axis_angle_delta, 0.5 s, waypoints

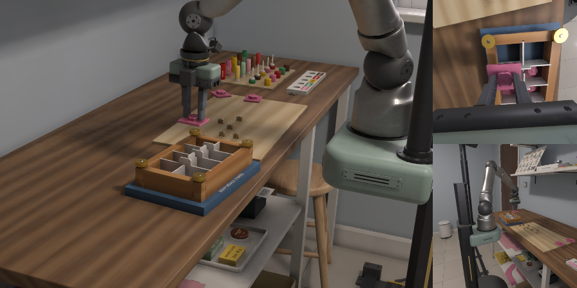R 434 250 143, 0 -1 -100, -100 7 0, 27. Base. Camera -174 1616 639, 35 -87 -36, -92 -39 4

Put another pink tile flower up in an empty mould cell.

position: -0.9 3.4 -3.3; rotation: 0.76 -0.20 -0.62 0.3; gripper: 0.0
